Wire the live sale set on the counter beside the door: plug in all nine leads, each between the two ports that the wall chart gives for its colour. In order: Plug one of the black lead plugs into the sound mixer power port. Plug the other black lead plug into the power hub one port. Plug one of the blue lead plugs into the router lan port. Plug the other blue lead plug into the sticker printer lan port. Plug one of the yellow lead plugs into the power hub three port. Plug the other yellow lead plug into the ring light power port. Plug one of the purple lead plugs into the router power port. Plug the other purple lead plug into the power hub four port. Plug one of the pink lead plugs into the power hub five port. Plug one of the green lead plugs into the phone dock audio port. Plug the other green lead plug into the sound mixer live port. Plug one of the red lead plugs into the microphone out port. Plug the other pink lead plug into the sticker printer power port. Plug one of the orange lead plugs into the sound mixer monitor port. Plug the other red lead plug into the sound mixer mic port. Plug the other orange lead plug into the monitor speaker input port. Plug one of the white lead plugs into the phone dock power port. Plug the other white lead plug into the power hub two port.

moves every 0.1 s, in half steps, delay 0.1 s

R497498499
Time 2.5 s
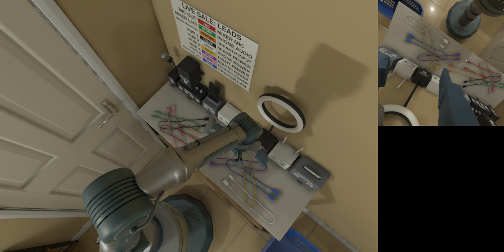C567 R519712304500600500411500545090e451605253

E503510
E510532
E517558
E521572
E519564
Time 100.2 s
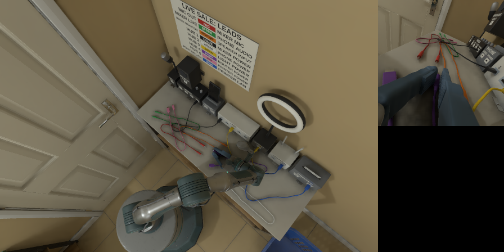C567 R494794332426531560561490579009e475711270

hold
R501494502
R501478502500502496500
R502450499503506492500
R506424493508514488500
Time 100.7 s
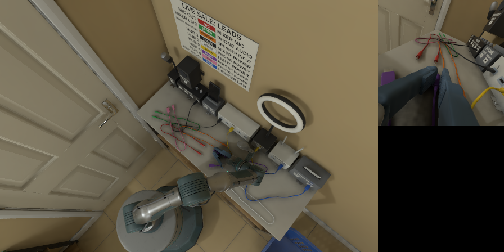C567 R494793332427531561561490579008e474710270

R522402486513536483500
R541388476517556482500
R559392467518570484500
R572408462517576488500
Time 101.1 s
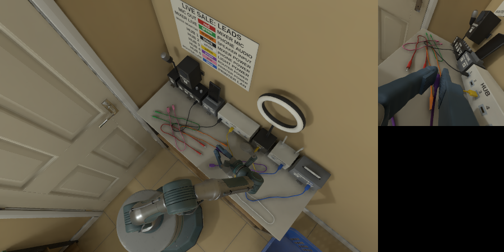C567 R499774330447532579576477561008e461695261

R584434456514576493500
R591456453512574497500
R595484453508570502500
R598504452506568506500
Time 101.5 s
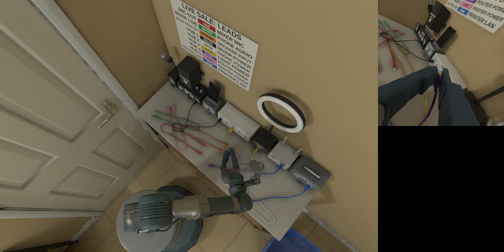C567 R516760321497524597594467511008e446684251

R600526454503564510500
R601544458503560514500
R602560467502556518500
R600572474499554520500
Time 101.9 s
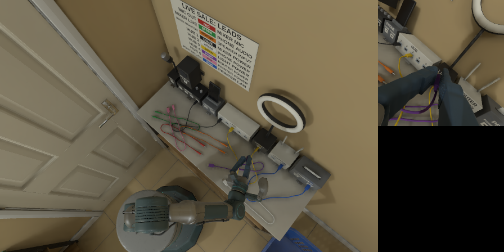C567 R537764312539522590591475467008e445683249

R592578485498548520500
R583578494499542520500
R565564506498532514500
R546544515498520509500
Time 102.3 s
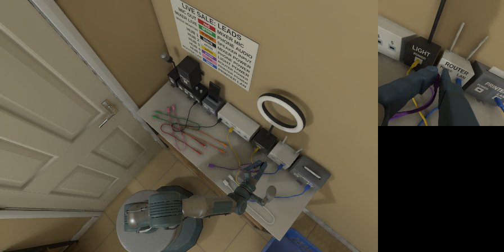C567 R557779308563529572577487438008e455689253

R523520514498510505500
hold
hold
R497498499
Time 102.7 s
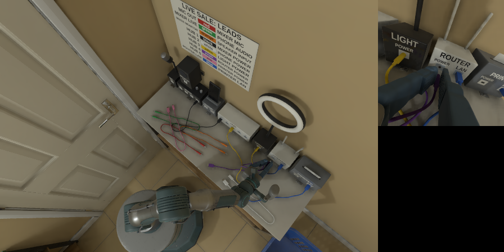C567 R564785311568533565572490431008e459692257

hold
hold
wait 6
R507494510501500497500
R518494515503500496500
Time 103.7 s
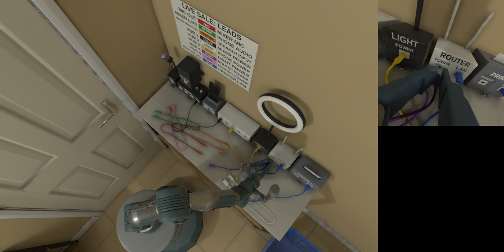C567 R564785311568533566572490431008e459692257

R516496517
R510494511
R504494507
R504496507502500499500
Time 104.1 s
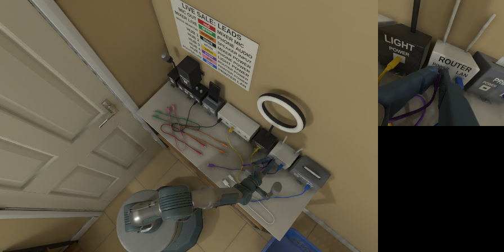C567 R567785314568532566572490431008e461694258

R504496507506498495500
R505494506511498490500
R505494504509500491500
hold
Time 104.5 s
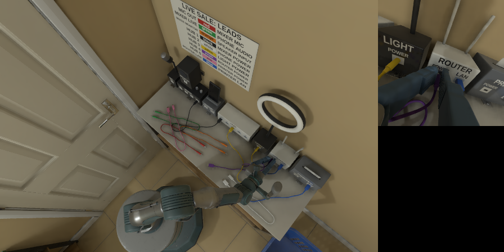C567 R568785314569527567572490431008e463696258

hold
R502492505509500491500
R504490505513500485500
R506490508512500488500
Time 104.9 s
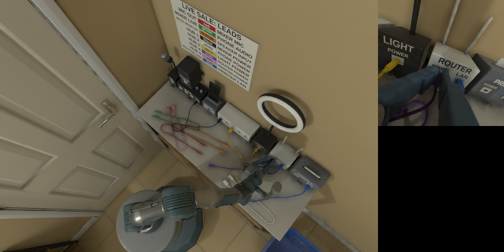C567 R568785315569524568571490431008e464697258

R508492510
R511492513
R513492515
hold
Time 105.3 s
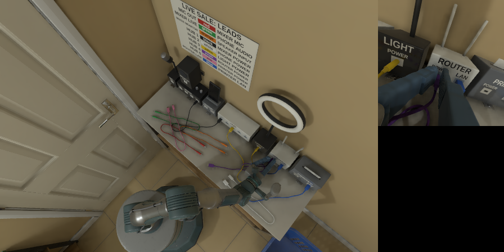C567 R568785315570518569571490430008e466699259

hold
R503494503
R497494499
hold
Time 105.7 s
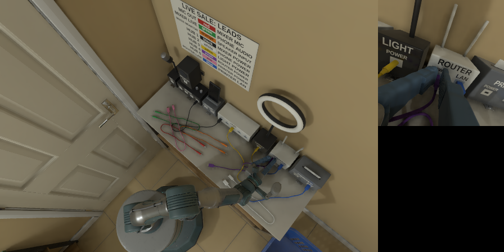C567 R569785315570517569571490430008e466699259

R497494499
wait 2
R499494498499500498510
R501492498499500498508
R498484494
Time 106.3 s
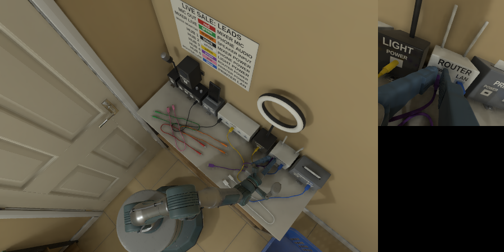C567 R569784315570517569571490430011e466699259

R491476490
R484464487
R482454486501498498500
R473452492500488492500
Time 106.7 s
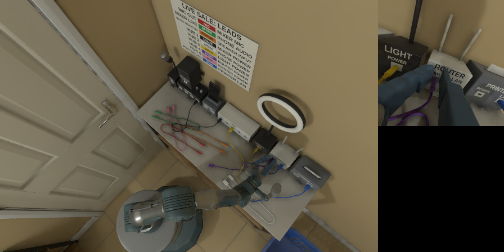C567 R567779313570516569571490430016e463696258

R463458500499476486500
R447468508498466482500
R433476510497458484540
R420484509498454487540
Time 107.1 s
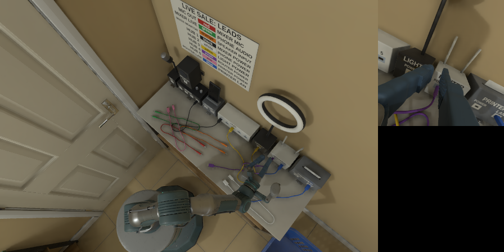C567 R559772314558511581581481444016e460693254

R414490510497450489540
R406496511496448492540
R403500511494446495537
R398504508495442497500
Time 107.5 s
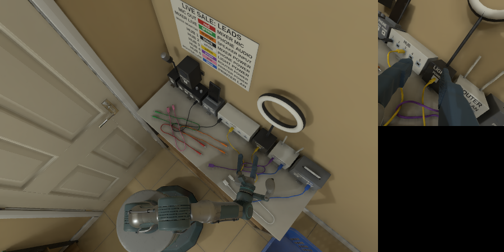C567 R541771315528511595593474475063e460693250

R398508507493440498500
R399510505490438499500
R400512504489436501500
R402516504487432502500
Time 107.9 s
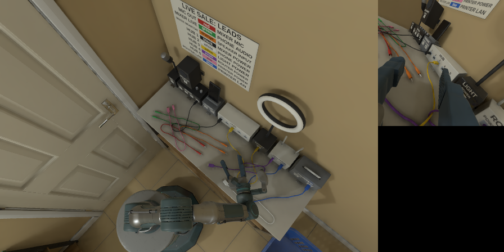C567 R520773317487517598595473517070e462694249

R406518502483430500500
R413520500479428501500
R421522495477426501500
R436528495475432501500
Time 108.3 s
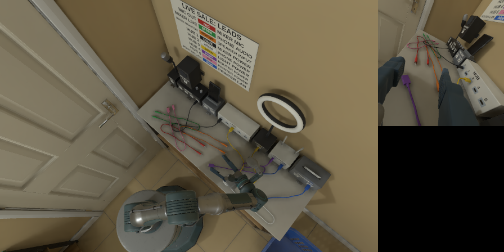C567 R502777317443529577575479563070e466698254

R453528494478442502500
R472516495486464502500
hold
hold
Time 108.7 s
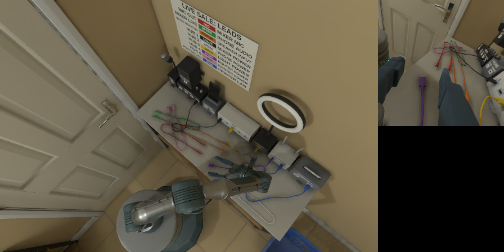C567 R495782316421536550549489586070e470704264

hold
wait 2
R496498501
R497498503
hold
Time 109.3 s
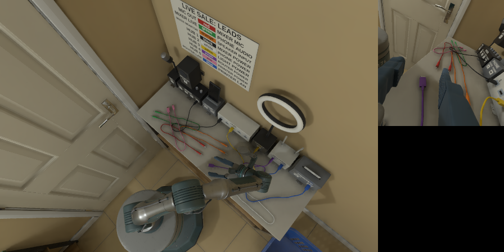C567 R494782316421536550549489586070e470704264

hold
R498498499
hold
R491504496500498500460
R480516493500496500460
R473526490500496500460
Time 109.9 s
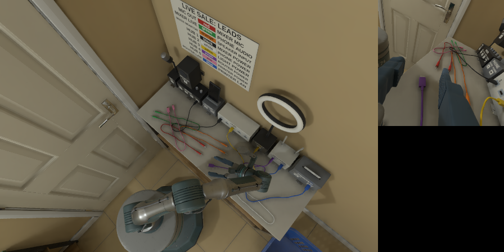C567 R494782316421536549549489587067e470704264

R471528489500496500500
R473528492500496500500
R481526498
R490524502
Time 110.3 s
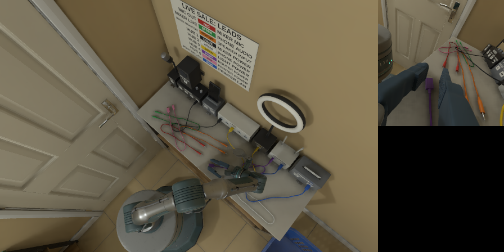C567 R489788314419536547547489588027e471704264

R494520501
R496518499
R496516499
R498512498500500500473
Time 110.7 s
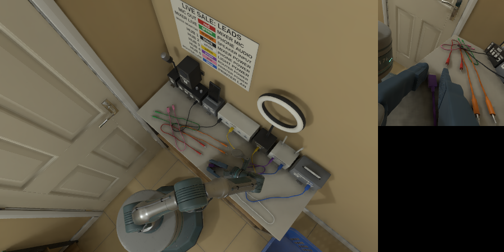C567 R488793314419536547546489588027e472706265

R498512500
hold
hold
hold
